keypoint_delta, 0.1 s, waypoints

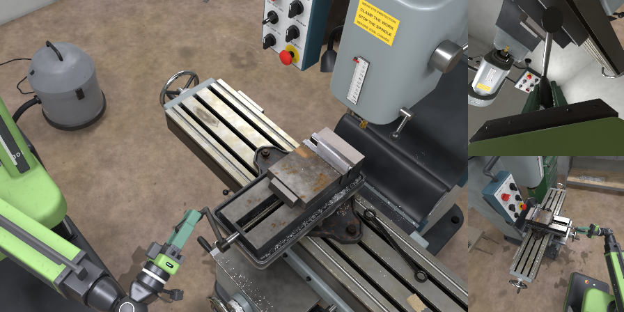R -90 992 570, 50 -23 84, -40 79 45, 26. Camera 2047, 1 80 60, 100 -1 0

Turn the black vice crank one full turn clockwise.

R507493483520496480514471488
